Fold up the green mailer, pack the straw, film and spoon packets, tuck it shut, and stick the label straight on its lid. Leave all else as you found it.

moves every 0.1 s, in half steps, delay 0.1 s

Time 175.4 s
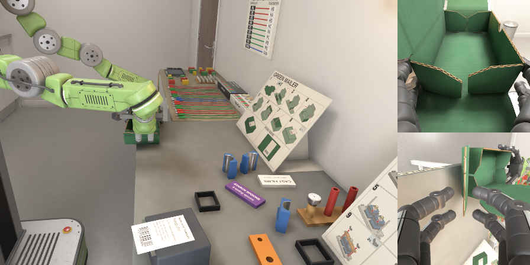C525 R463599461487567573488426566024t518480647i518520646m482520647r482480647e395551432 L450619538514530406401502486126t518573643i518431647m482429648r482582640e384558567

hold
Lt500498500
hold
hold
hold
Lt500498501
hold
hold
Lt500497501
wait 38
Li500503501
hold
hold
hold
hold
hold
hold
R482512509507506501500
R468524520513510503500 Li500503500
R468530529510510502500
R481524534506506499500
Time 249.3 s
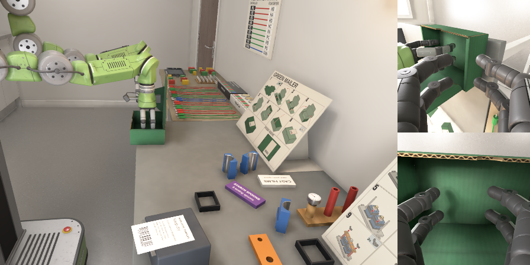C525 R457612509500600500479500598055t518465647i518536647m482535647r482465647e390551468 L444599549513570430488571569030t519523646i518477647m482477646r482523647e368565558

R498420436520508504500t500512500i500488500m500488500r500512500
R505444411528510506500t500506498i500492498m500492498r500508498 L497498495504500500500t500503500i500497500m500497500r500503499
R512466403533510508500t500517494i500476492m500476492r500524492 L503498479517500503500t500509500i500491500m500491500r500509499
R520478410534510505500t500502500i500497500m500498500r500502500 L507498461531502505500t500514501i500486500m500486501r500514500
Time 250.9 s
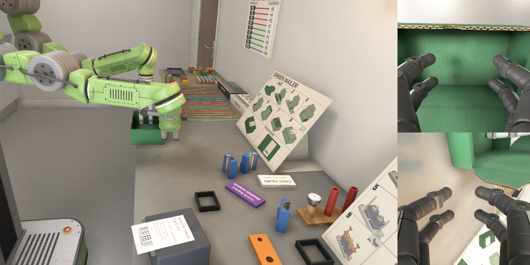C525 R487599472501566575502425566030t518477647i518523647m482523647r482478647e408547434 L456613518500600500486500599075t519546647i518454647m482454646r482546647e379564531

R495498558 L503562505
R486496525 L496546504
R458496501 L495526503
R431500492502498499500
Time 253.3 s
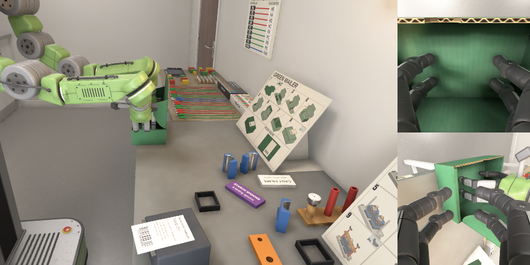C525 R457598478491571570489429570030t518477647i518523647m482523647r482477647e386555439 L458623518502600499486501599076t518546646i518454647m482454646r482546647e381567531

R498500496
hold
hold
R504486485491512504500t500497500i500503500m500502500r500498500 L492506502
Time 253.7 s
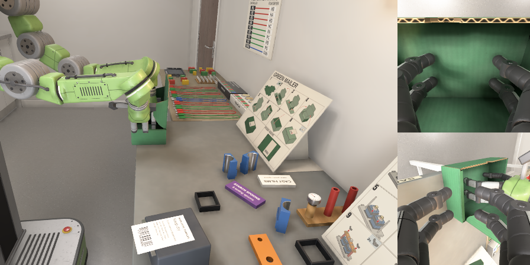C525 R457598477490571570489430570030t518477647i518523647m482523647r482477647e386555439 L458623518502600499486501599076t518546646i518454647m482454646r482546647e381567531

R512472470484524508500t500492500i500508500m500508500r500492500 L497492499502500499500
R514464462478532511500t500490500i500510500m500510500r500491500 L512490492503498487500r500499501
R512464461478532511500t500493500i500507500 L529488486503496474500i500499500
R512464461478532511500 L536494487505496473500i500502499r500501499
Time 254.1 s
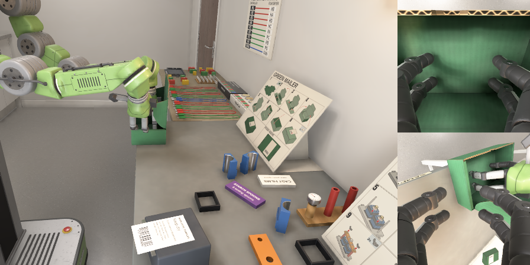C525 R460593470498579561509440579048t518468647i518532647m482532647r482469647e384551439 L461622516510600501485500599078t518546646i518452648m482454646r482545648e379569530

R515464459478532511500 L540496491505496478500
R520466459478530511500 L539498498
R524470459478530511500 L534500505499498494500
R528472457478532511500 L529498508
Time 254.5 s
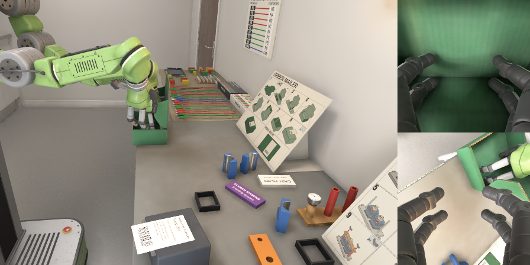C525 R464586461504588548531453583050t518467647i518533647m482533647r482467647e386545438 L469621516519598504483500599075t518546646i518454647m482454646r482546647e382568529

R529472454478532511500 L516496505
R531472451478530509500e540492496 L478480500e507494501
R533474450478530509500e544486494 L438462493e454522503
R536476451478532509500 L421436494e445526502
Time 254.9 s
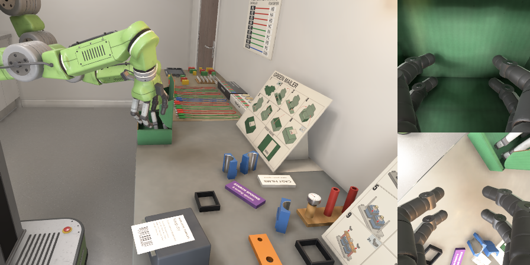C525 R472581450506594533552469580050t518467647i518533647m482533647r482467647e393541437 L467617515520598503483500598075t518546646i518454647m482454646r482546646e379568529

R538476450478532509500 L425418502t500503500i500497500m500498500r500502500
R540478449478532509500 L436412516496494504500t500509500i500492500m500492500r500508500
R541480448478532511500 L447422528488486508500t500514500i500487500m500487500r500513500
R542480450478530509500 L465442542481480512500t500516500i500483500m500484500r500517500
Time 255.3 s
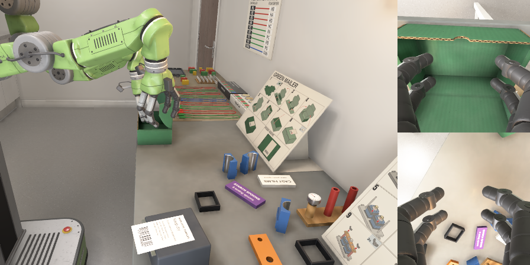C525 R480577439505598518571484569050t518467647i518533647m482533647r482467647e403533436 L453601517519598500478504598092t518554647i518447647m482446647r482553647e371569531

R542478450478530509500e555470495 L478462551476474514500t500513500i500485500m500486500r500515500e504478518
R541478448478532509500e535490498 L485476556474472515500t500508500m500491500e509472536
R539478452479530508500e555470493 L490478556474472515500t500504500e506482521
R523484471487518504500 L489478555476472514500t500501500
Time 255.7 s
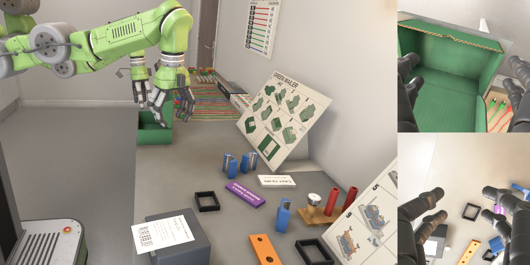C525 R489573428500600502585499553050t518467647i518533647m482533647r482467647e414527435 L450595527512598486460518590120t518568647i518432647m482432647r482568647e371564538

R506494490 L486480554475472512500
L486478554475472512500
R495498503499500498500 L487478555475472512500
R496498502 L489478555475472512500
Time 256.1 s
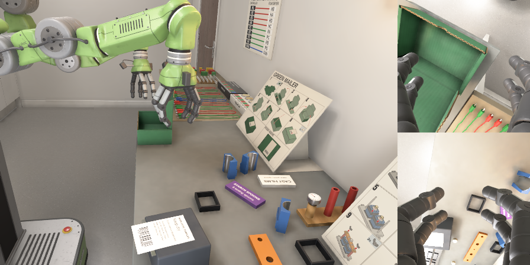C525 R490572426499600500586501551050t518467647i518533647m482533647r482467647e415525435 L448591537508595471441528576120t518568647i518432647m482432647r482568647e371559545

L488480553475472512500
L488480553475472512500
L488480553477474512500
L487478551476474510500
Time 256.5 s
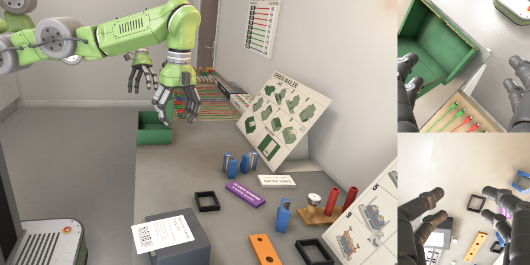C525 R491572426499600500586501551050t518467647i518533647m482533647r482467647e416525435 L446586548508589456425535557120t518568647i518432647m482432647r482568647e370553552

L486478547474472511500
L484476544475472512500
L485474541475472512500
L486470538477472512500
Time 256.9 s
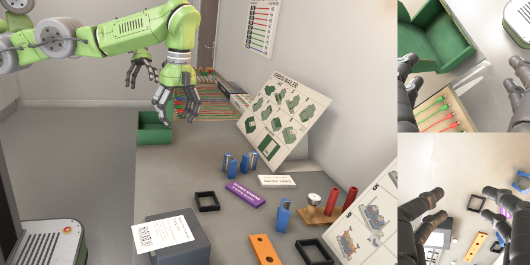C525 R491572426499600500586501551050t518467647i518533647m482533647r482467647e415525435 L443581556511581442413536534120t518568647i518432647m482432647r482568647e368548558

L484470535475472512500
L481468529475472512500
L479466526474472511500
L479464521476474510500
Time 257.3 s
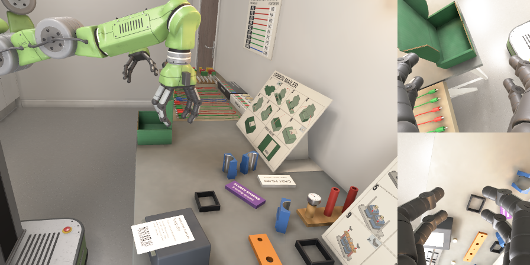C525 R491572427499600500586501551050t518467647i518533647m482533647r482467647e415525435 L440575562518571432406533509120t518568647i518432647m482432647r482568647e365543563

L478464520475474512500e485490514
Re504502500 L480462519475472512500e484494512
L480462519475472512500e480500510
L479460517474472511500e479502506
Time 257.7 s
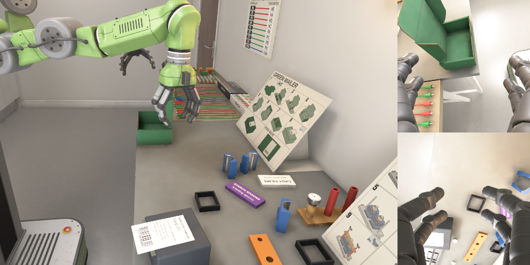C525 R491572427499600500586501551050t518467647i518533647m482533647r482467647e416526435 L437567566527560425404525485120t518568647i518432647m482432647r482568647e361541564

L477462516474474511500e478506504
L477462516474474511500e479508502
L478462515475474512500e479510502
L478462515475474512500e477514498
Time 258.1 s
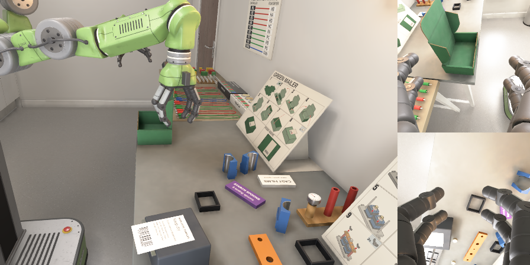C525 R491572427499600500586501551050t518467647i518533647m482533647r482467647e416526435 L433559570538548421408513463120t518568647i518432647m482432647r482568647e355542565

L478462515474472511500
L478460515474472511500
L478460515474474511500
L478462515474474511500
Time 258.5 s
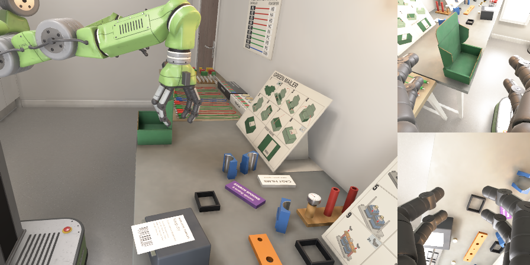C525 R491572426499600500586501551050t518467647i518533647m482533647r482467647e416526435 L429551573551538422417497445120t518568647i518432647m482432647r482568647e350546563

L478466513476474510500
L486478507486484507500
L493490504
L498498501498500501500
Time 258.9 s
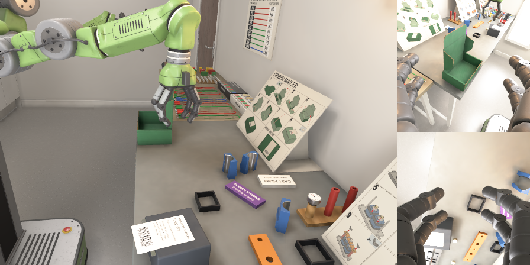C525 R490572426499600500586501551050t518467647i518533647m482533647r482467647e416526435 L426546575558532425425487436120t518568647i518432647m482432647r482568647e347548562

hold
hold
L497498499
hold
R496498500
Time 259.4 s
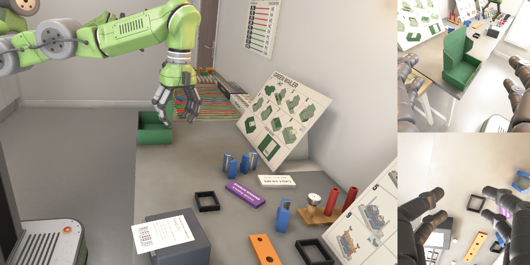C525 R491572427499600500586501551050t518467647i518533647m482533647r482467647e416526435 L427546575558532425425486436120t518568647i518432647m482432647r482568647e347548562

L496498500
R496500500 L496498500
hold
hold
hold
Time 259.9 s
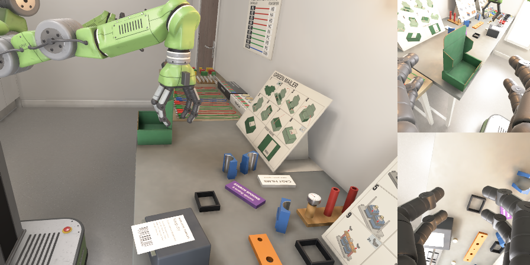C525 R490572427499600500586501551050t518467647i518533647m482533647r482467647e415526435 L426546575558532425425486436120t518568647i518432647m482432647r482568647e347548562

R504470471486504494500
R512440443471508487500
R514424428464510482500
R514426428464510482500
R515426428462510483500
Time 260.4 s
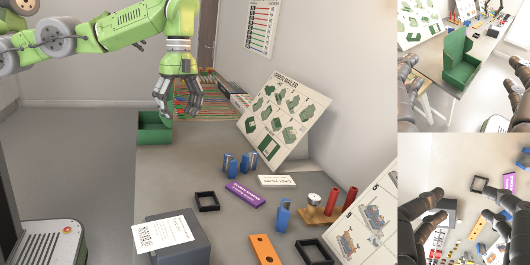C525 R493561415508598481589501546050t518467647i518533647m482533647r482467647e416525435 L426546575558532425425486436120t518568647i518432647m482432647r482568647e347548562

R517426427462510483500
R515426426462510483500
R513430431465510484500
R507454456477506489500
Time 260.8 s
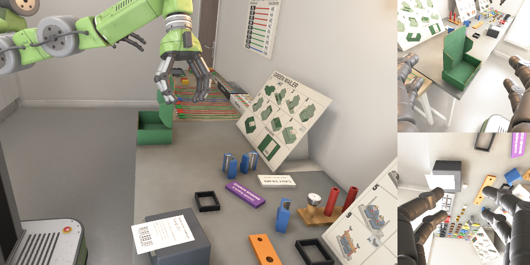C525 R497548402516590460592501540050t518467647i518533647m482533647r482467647e417524434 L426546575558532425425486436120t518568647i518432647m482432647r482568647e347548562

R502480481488502495500
hold
hold
hold
